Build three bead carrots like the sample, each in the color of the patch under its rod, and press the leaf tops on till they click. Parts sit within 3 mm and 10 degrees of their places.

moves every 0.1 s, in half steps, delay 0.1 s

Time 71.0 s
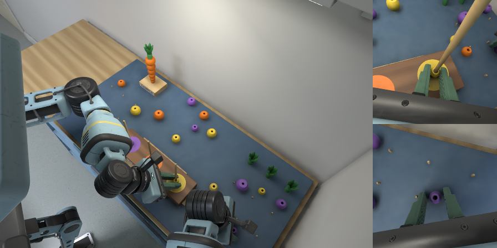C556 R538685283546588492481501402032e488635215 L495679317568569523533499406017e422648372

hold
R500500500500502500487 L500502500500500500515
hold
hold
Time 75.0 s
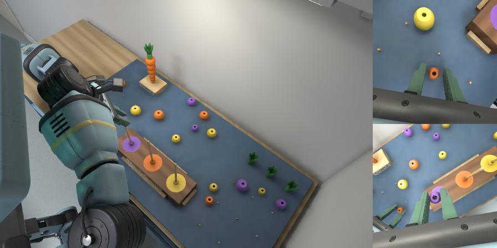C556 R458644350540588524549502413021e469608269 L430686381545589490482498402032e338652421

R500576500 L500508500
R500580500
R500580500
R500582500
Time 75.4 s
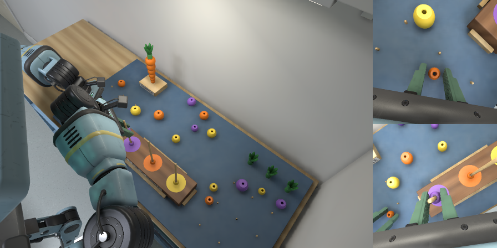C556 R458663350540588524549502413021e472617270 L430687381545589491482499402032e338653421

R500568500e507528505
R498544500
R500522500
hold
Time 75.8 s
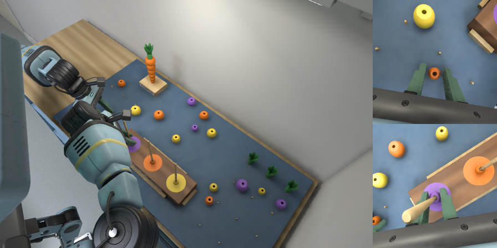C556 R458674350540588524549502413021e474622271 L430687381545589491482499402032e338653421

hold
R500500500500500500515 L500502500500502500487
hold
hold
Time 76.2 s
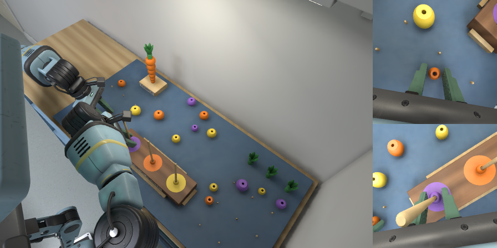C556 R458674350540588524549502413033e474622271 L430687381545589491481499402023e338653421

hold
R498498498 L500498498
R482486489 L500482498500496500500
R469472476502500498500 L504460499500494500500
R474464450503500495500 L515442495500492500500
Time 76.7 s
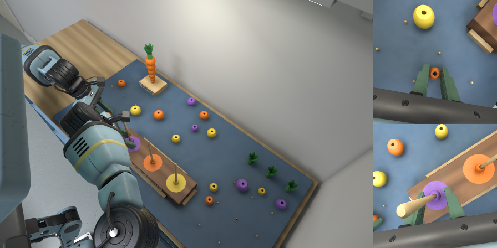C556 R456673349540588524549502413036e473621270 L430686381545589491482499402021e338652421

R491462426 L531434490500492500500e558482503
R515466411502502498500 L547436482500490502500e580478500
R532474404501502496500 L557442478500490502500
R544482403501500496500 L558446476500490500500
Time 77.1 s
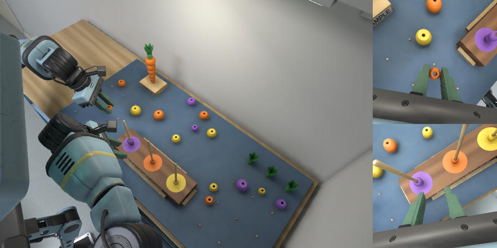C556 R454665335543586526548502412036e477615260 L437672379546589494489499401021e350649421

R551484408 L560446474500490498500
R562490414502500498500e522508389 L561450469500490500500
R572500420501500496500e516514389 L560454463500490500500
R583508434501500496500e511524394 L556460454502490500500
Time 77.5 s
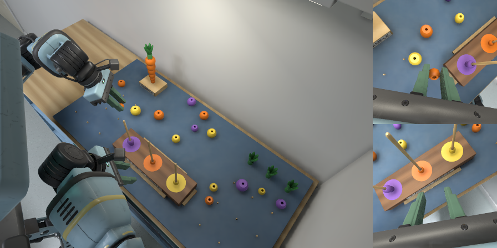C556 R467662312546584528549502413036e485617230 L452659372546589498497499400021e375643416

R592514449501500496500e507534405 L553464448502490500500
R599516466501500496500e503536424 L547468441500490500500
R602514481501500496500e500528441 L542468436500490498500
R605512495501502496500 L533470432500490498500
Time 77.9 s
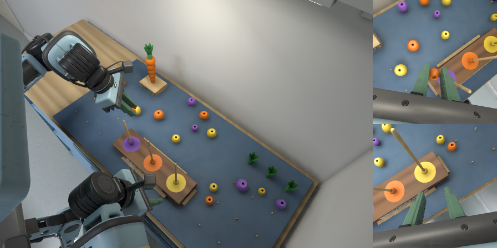C556 R485664303548583529549502413036e486622216 L462652362545589501504499400021e388637410

R605510505503502495500 L526470429500490500500
R605510513503500495500 L522468426500490500500e543442452
R602514518503500495500 L518468427500490498500e535438452
R583520516 L512472438500492498500
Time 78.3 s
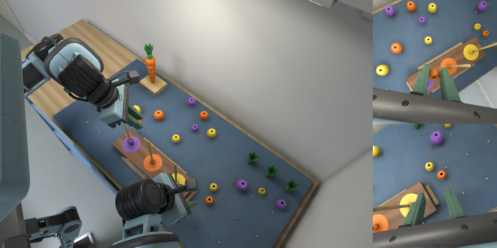C556 R511667303551581529548501412036e486629211 L469644344546589506513500401021e402625396

R558524513502500498500 L507480454500494500500
R530516508 L505488474
R507506505502500498500
hold
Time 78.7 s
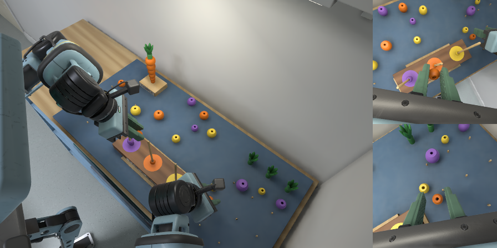C556 R522671305552580530548502412036e487632212 L470641336546589508517500401021e406621391

hold
R502494500500504500500 L494506522499500504500e483492516
R504488499500510500500 L487510546498500509500e466488531
R505480503500516500500e500478520 L479514569496500511500e459502541
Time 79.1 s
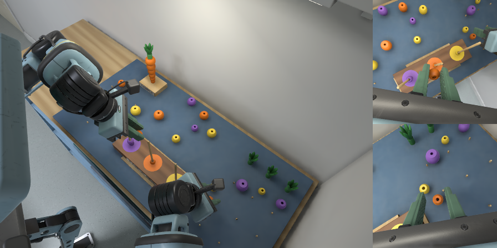C556 R522670305553579529546502411036e487631213 L470641339544590507517500401021e403620394

R507476503500520500500e500478522 L474520583497500515500e456516546
R510476500500522500500 L468530586497500517500
R508478498500522500500 L463540579498500519500
R506480499500518500500 L455550568497500517500
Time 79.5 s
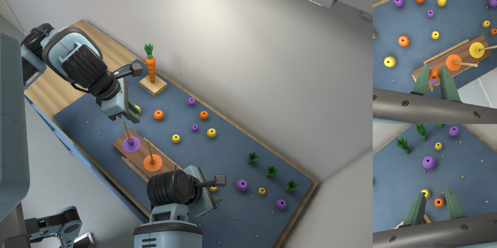C556 R523666305557579522534502406036e487628217 L464646354535594505517499401021e395623402

R504484499500514500500 L449556559497500517500
R502490500 L441558553498500519500
L436560546498500519500
L430558537497500517500
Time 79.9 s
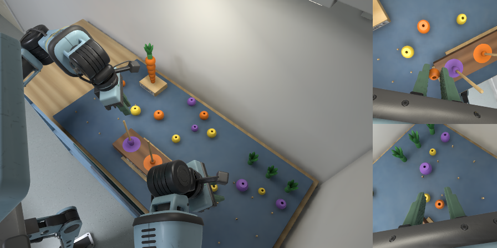C556 R524662305558580516524502403036e487626220 L451659369520598503517499401021e381633413

L425556532497500517500
L422554528497500517500
L425554523497500517500
L442552516499500515500
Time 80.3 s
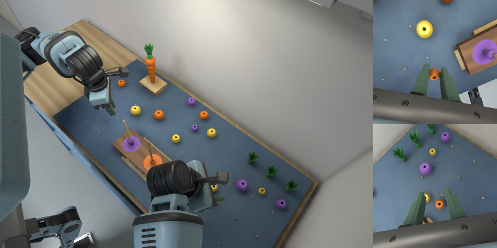C556 R524662305558579516524502403036e487626220 L436670375510600501517499401021e371638417

L461544510498500513500
L480526504
hold
L500500500
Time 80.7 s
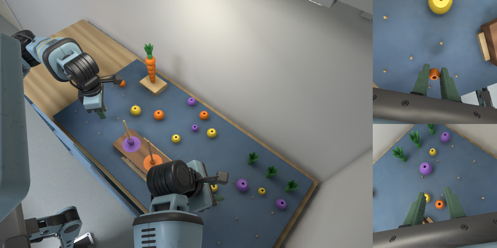C556 R524662305558580516524502403036e487626220 L427679378501600499517499401021e364643419

hold
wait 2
L502522500500500502500e500500500
L502542500
L500536502
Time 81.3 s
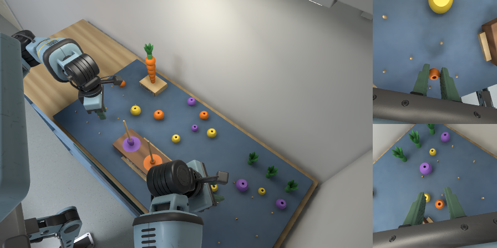C556 R524662305558579516524502403036e487626220 L427683378500600500517500401021e364643419

L498520500
L500508500
hold
hold
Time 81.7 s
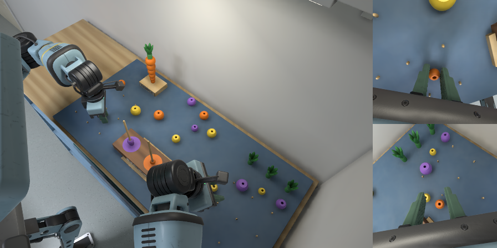C556 R524662305558579516524502403036e487626220 L427686378500600500517500401021e363645420

L500504500500500500521
hold
hold
hold
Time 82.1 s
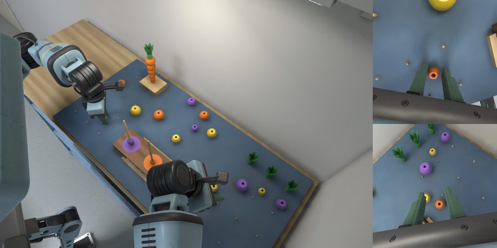C556 R524662305558580516524502403036e487626220 L427687378500600500517500401035e363645420

hold
hold
L502494500501504496500
L502484500502508489500
L504474501500512482500
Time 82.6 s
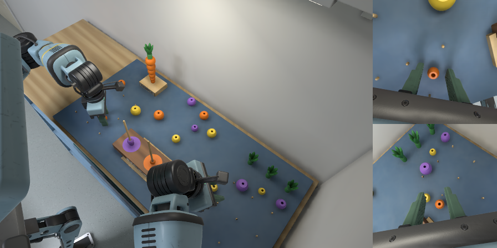C556 R524662305558580516524502403036e487626220 L427686378503600500515500401042e362644420

R500500500 L506466501501518475500
L506460499502522471500
L504458499500522471500
L498460498498522472500
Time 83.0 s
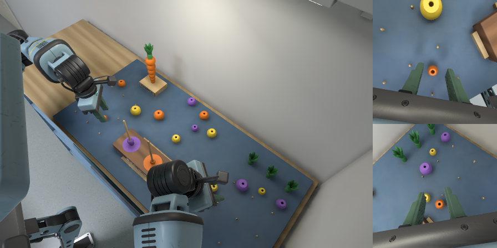C556 R524662305558579516524502403036e487626220 L429678378522598499501499400042e354643421

L491464498498522470500
L489478496496520472500
L493500497496516478500
L500512498497510486500
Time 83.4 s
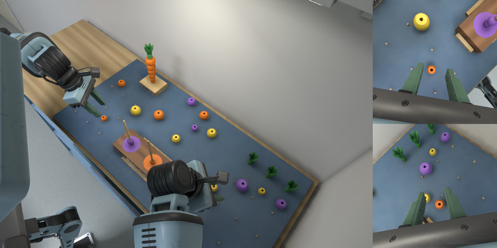C556 R524662305558579516524502403036e487626220 L427672377539592494487499401042e344643421

L500508500499504494500
hold
L500500500
L500500500500500500500
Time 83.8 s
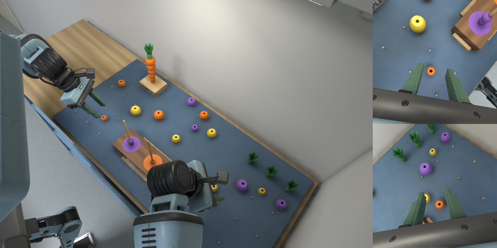C556 R524662305558580516524502403036e487626220 L427673377545589491482499402042e339644421

L502516502
L503542505
L503554505
L500550502
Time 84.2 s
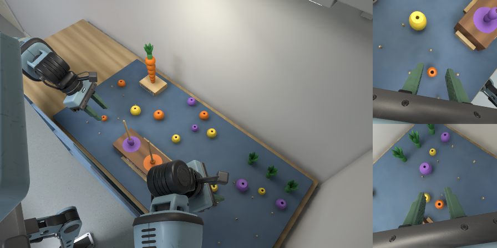C556 R524662305558580516524502403036e487626220 L427679378545589491482499402042e338645421

L500538500
L500526500
L500516500
hold
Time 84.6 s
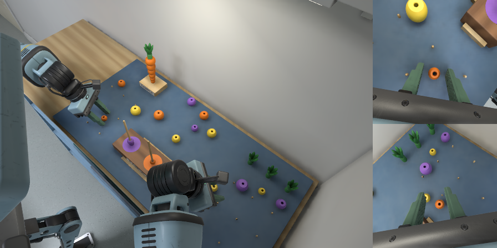C556 R524662305558580516524502403036e487626220 L427687378545589490482499402042e336648421

hold
hold
R500500500500500500496 L500502500498500500478
hold
hold
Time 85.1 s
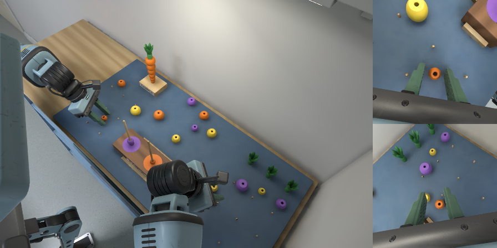C556 R524662305558579516524502403032e487626220 L427687378545589491482499402030e336648421

hold
R509502502 L500488498500498500500
R522504506498496502500 L500464500500496500500e510484500
R536506507497492505500 L505438487500492500500e529474502
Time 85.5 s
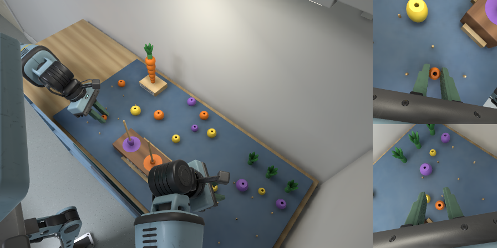C556 R526663306558580516525502403032e487626220 L427685378545589491483499402021e336648421

R551506508497492505500 L512424461500490500500
R559508510499490506500 L518422439500488500500
R560510512499488506500 L523426430500488502500
R560508512499488506500 L528428425500488500500
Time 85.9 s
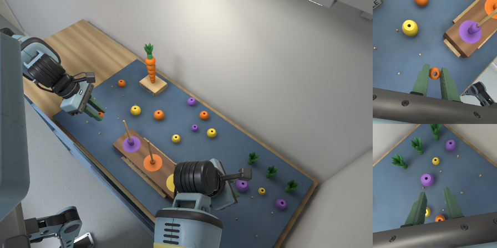C556 R539664308552583519533501405032e488628225 L431667366546589495492499400021e354641421

R558506513497490507500 L534432424500488500500
R558508513497490505500 L542436426500486500500e611440463
R560508512499488504500 L553440430500486500500
R560510512499488504500 L565444436500488500500
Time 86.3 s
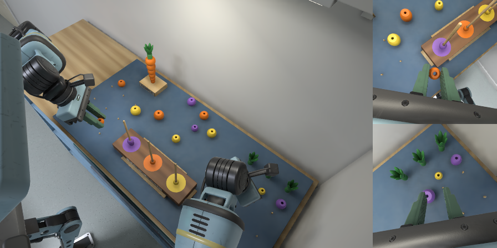C556 R550666310547585521539501408032e488630231 L439654352546589500501499400021e373632416

R558512513497490505500 L576452442500488500500
R547518511497490505500 L586460452500488498500
R532524508499492504500 L592468461500488498500
R517522503498494502500 L588478470500488500500
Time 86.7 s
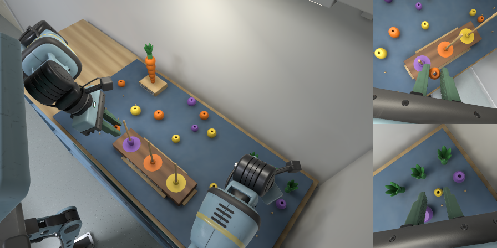C556 R561670313542588523547501412032e487632243 L456644340546589504511499401021e394622403

R506510501 L575484477500492498500
L551490488500494498500
L522494498
hold
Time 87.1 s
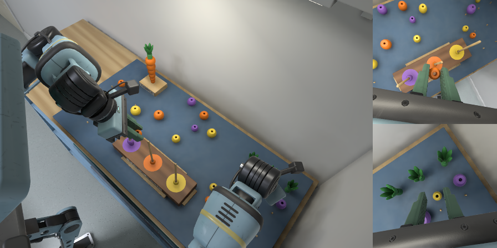C556 R563672313541588524548501412032e486634246 L470641336545589507517500401021e404618391

hold
hold
R500520500 L525504491500502498500
R500538502 L543510483
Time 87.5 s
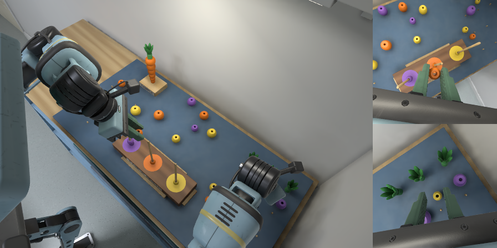C556 R563673313541588524548501412032e487635246 L472641335546589507516499401021e405618391

R502546500 L532514487
R502540500 L511516496
R498534500 L500520500
R498526500 L498528500
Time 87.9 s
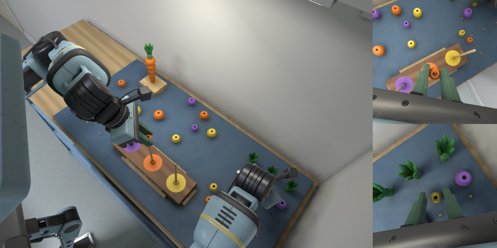C556 R563682313541588523548501412032e487639245 L476645333546589507516499401021e408620389

R500520500 L500550500e497520513
R500512500 L500572500
R500504502 L500580500
L500580500
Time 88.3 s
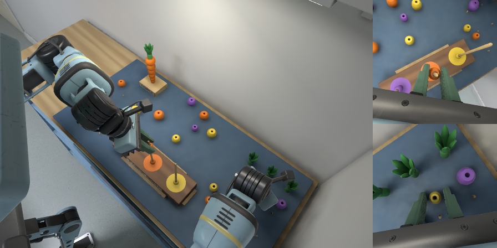C556 R563685313541588523548501412032e487640245 L476659333546589507516499401021e408627391

L500580500
L500576500
L500556500
L500534500
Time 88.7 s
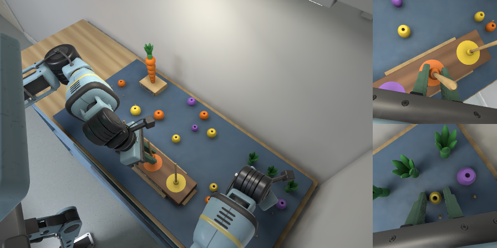C556 R563685313541588523548501412032e487640245 L476673333546589507516499401021e408634393

L500514498
hold
L500500500
hold
R500500500500500498487 L500500500500500500525
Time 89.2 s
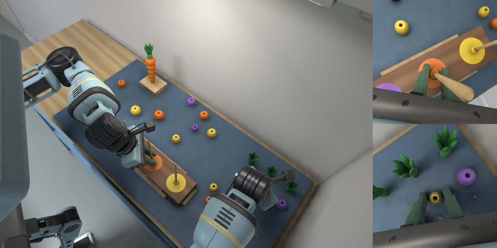C556 R563685313541588523548501412032e487640245 L476676333546588507516499401021e408637393

hold
hold
hold
R500496500 L498496500
